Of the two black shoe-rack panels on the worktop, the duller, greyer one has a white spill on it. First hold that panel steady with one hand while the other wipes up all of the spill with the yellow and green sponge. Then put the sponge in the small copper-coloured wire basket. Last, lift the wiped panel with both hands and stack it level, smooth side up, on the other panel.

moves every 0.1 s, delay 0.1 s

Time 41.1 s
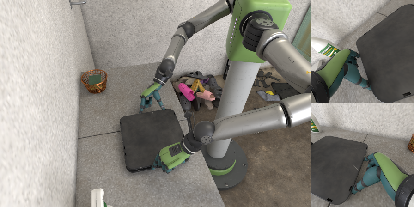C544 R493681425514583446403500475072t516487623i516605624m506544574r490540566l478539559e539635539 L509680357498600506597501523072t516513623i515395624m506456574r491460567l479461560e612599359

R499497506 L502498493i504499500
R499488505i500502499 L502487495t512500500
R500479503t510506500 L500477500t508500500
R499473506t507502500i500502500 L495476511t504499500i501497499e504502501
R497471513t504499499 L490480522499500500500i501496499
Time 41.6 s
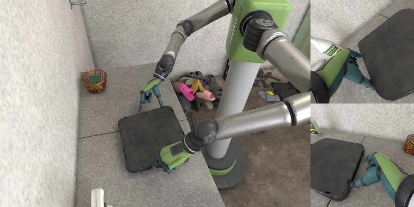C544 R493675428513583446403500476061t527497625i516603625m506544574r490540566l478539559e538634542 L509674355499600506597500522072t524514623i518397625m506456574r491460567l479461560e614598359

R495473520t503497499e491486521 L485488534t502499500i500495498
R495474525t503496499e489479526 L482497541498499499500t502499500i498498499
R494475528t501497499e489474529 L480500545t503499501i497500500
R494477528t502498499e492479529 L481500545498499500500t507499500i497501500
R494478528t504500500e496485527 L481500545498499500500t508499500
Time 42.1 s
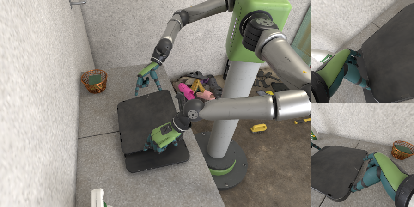C544 R489660444513583446403500477071t515488623i516606623m506544574r490540566l478539559e532623558 L500671376500600502598500522072t513512623i516394624m506456574r491460567l479461560e604599358

R495480525e498489524 L481500542498498500500t509500501
R496485519 L486500534t510501501
R498488513t511505502 L490499525t512502500
R500493506t512507503 L494499516500499500500t514503500
Rt514507503 L497499509t515504499
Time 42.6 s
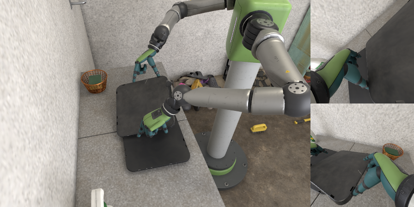C544 R486653455513583446403500476076t510484621i516606623m506544574r490540566l478539559e531618568 L494672390500600500597500522068t510510623i515397624m506456574r491460567l479461560e592598358

Rt515508503 Lt516504499
R501500496t516509503 Lt517504499
Rt517510504 Lt517505499
Rt517511504 Lt518505499
Rt517511504
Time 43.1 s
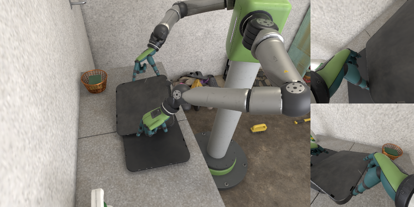C544 R486653455514583446403500476075t511484621i516606623m506544574r490540566l478539559e531618569 L493672390500600499598501522069t511511623i515397624m506456574r491460567l479461560e592598358

Rt518512504
Rt519512504 Lt519504498
hold
Lt520505498
hold
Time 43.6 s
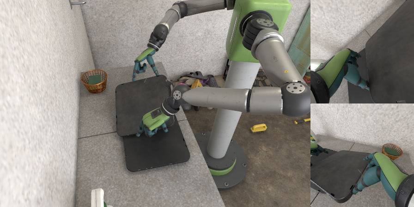C544 R486653455514583446403500476072t513487623i516606623m506544574r490540566l478539559e531618569 L494672389499600499598501522070t512512623i515396624m506456574r491460567l479461560e592598358

Rt519511503 Lt517504499
hold
Rt519511502
Rt519510502
Lt520503499
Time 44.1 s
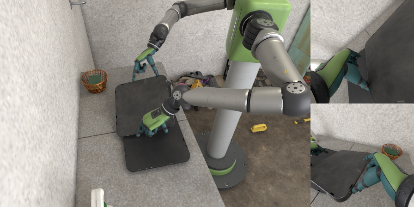C544 R486653455514583446403500475072t515488623i516606623m506544574r490540566l478539559e531618569 L494672389499600499598501522071t510512623i515396624m506456574r491460567l479461560e592598358

Lt521503499
Lt521503499
hold
hold
Rt517511502 Lt519503499
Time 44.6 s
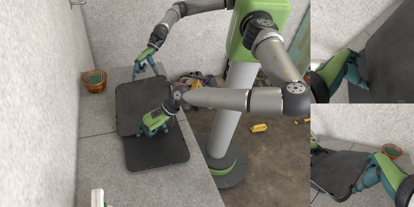C544 R486653455514583446403500475072t515487623i516606623m506544574r490540566l478539559e531618569 L494672389499600499598501521071t511512623i515396624m506456574r491460567l479461560e592598358

hold
hold
Lt518503499
hold
Lt517503499
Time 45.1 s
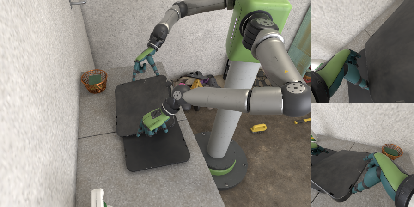C544 R486653455514583446403500475072t516487623i516606623m506544574r490540566l478539559e531618569 L494672389499600499598501522070t511511623i515396624m506456574r491460567l479461560e592598358

Rt517511503
Lt516504499
Rt516511503 L499497506t515504499
Lt514504499
Lt514504499
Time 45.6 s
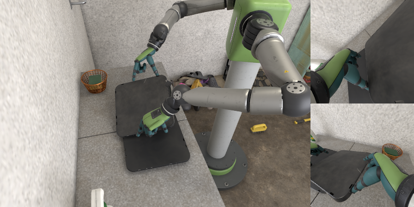C544 R486653455514583446403500476070t516489623i516606623m506544574r490540566l478539559e531618569 L494672389499600499598501522070t509511623i515396624m506456574r491460567l479461560e592598358

Rt516509502 Lt513503499
Lt515503499
Lt517503500
Rt514508501 Lt515503500
Rt514507501 Lt511503500
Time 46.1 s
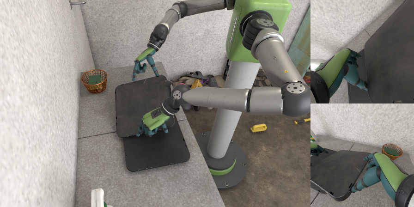C544 R486653455514583446403500476070t517489624i516606623m506544574r490540566l478539559e531618569 L494672389499600499598501522070t506511622i515396624m506456574r491460567l479461560e592598358

Rt513507501 Lt508502499
Rt513507502
Lt509503500
Rt511507502 Lt514503500
Rt510507502
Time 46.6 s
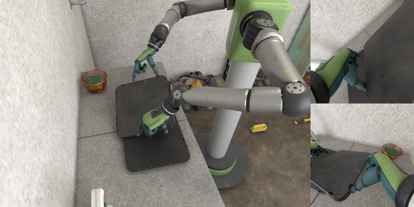C544 R486653455514583446403500476071t519489624i516606623m506544574r490540566l478539559e531618569 L494672390499600500598501522069t501511621i515396624m506456574r491460567l479461560e592598358

hold
Rt510506501 Lt514502501
Lt514502501
Rt510505501 Lt514501501
hold
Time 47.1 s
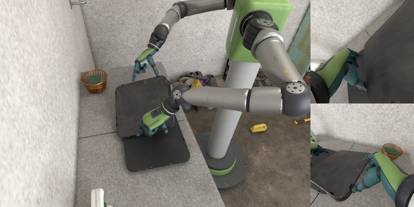C544 R486653455514583446403500476071t516489623i516606623m506544574r490540566l478539559e531618569 L494672390500600500598501522069t504510622i515396624m506456574r491460567l479461560e592598358

hold
hold
hold
hold
Rt510505502
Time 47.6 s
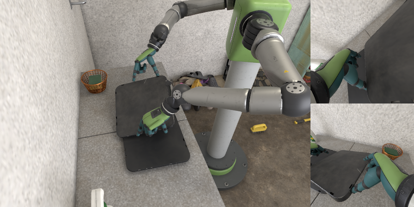C544 R486653455514583446403500476071t515488623i516606623m506544574r490540566l478539559e531618569 L494672390500600499598501522068t504509622i515396624m506456574r491460567l479461560e592598358

Lt513503500
hold
Lt513502500
Rt512506502 Lt513501500
Lt513500500
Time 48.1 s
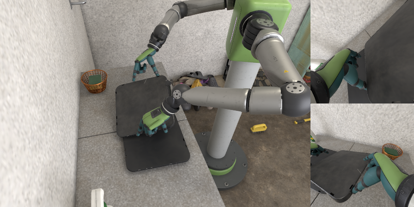C544 R486653455513583446403500476072t514488623i516606623m506544574r490540566l478539559e531618569 L494672390500600499598501522068t505509622i515396624m506456574r491460567l479461560e592598358

hold
Rt512506502 Lt512500501
Lt512500501
Rt513506502
hold
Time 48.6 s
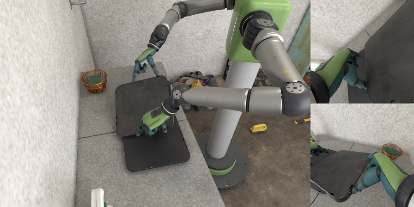C544 R486653455514583446403500476072t515488623i516606623m506544574r490540566l478539559e531618569 L494672390500600500598501522066t505507622i515396624m506456574r491460567l479461560e592598358

hold
hold
hold
hold
hold
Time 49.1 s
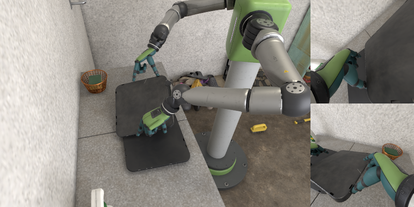C544 R486653455514583446403500476072t515488623i516606623m506544574r490540566l478539559e531618569 L494672390500600500597501522064t505505623i515396624m506456574r491460567l479461560e592598358

hold
hold
Lt512503500
hold
hold
